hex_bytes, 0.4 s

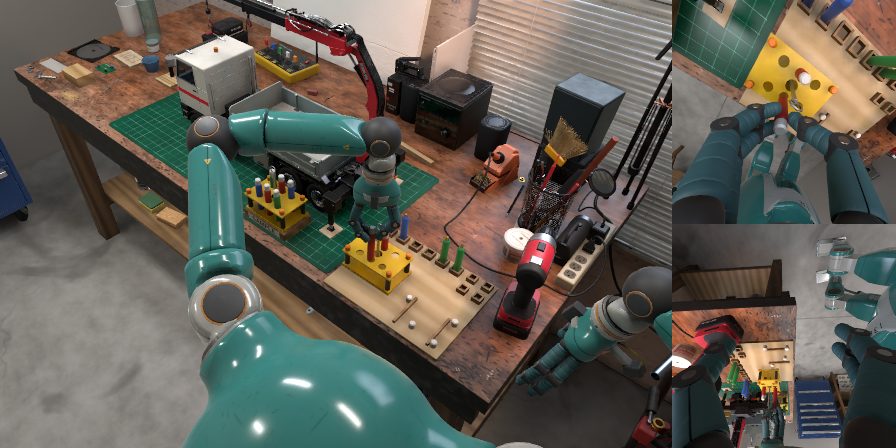R 341 746 478, -25 94 22, -67 0 -74, 110, tips 0 -64 146, 12 63 147, -12 63 147. L 79 774 791, -1 100 0, 98 1 -18, 6, tips 0 12 146, 12 -11 147, -12 -12 147. Base. Camera 1735, 0 69 73, 100 0 0

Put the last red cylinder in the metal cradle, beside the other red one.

80080080080080080020E800800800800800800800800800806818814822817800FFF800800800800800800800800800800800800
